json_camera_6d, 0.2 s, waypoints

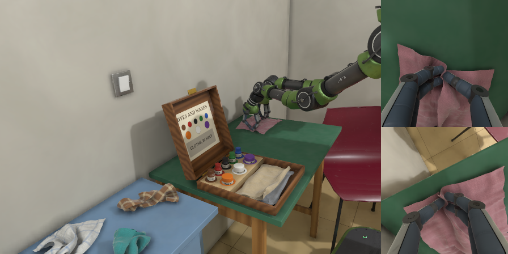R 461 -65 1673, 11 94 33, 52 23 -83, 0, tips 0 -8 146, 12 8 147, -12 8 147. L 355 3 1525, 13 94 32, -84 -7 53, 0, tips 0 6 142, 12 -9 144, -12 -8 144. Base. Camera 1357, -10 -93 -34
{"right": {"position": [0.461, -0.065, 1.673], "rotation": [0.849, -0.259, 0.460, 0.516, 0.225, -0.826], "gripper": 0.000, "thumb": [0.000, -0.008, 0.146], "index": [0.012, 0.008, 0.147], "middle": [-0.012, 0.008, 0.147]}, "left": {"position": [0.355, 0.003, 1.525], "rotation": [-0.520, 0.341, -0.783, -0.845, -0.070, 0.530], "gripper": 0.000, "thumb": [0.000, 0.006, 0.142], "index": [0.012, -0.009, 0.144], "middle": [-0.012, -0.008, 0.144]}, "base": [0.000, 0.000, 0.000]}

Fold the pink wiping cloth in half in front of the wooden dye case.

{"right": {"position": [0.462, -0.062, 1.673], "rotation": [0.849, -0.259, 0.460, 0.516, 0.220, -0.828], "gripper": 0.000, "thumb": [0.000, -0.008, 0.145], "index": [0.012, 0.002, 0.147], "middle": [-0.012, 0.002, 0.147]}, "left": {"position": [0.354, 0.004, 1.525], "rotation": [-0.520, 0.341, -0.783, -0.845, -0.071, 0.530], "gripper": 0.000, "thumb": [0.000, -0.006, 0.136], "index": [0.012, 0.002, 0.139], "middle": [-0.012, 0.002, 0.140]}, "base": [0.000, 0.000, 0.000]}
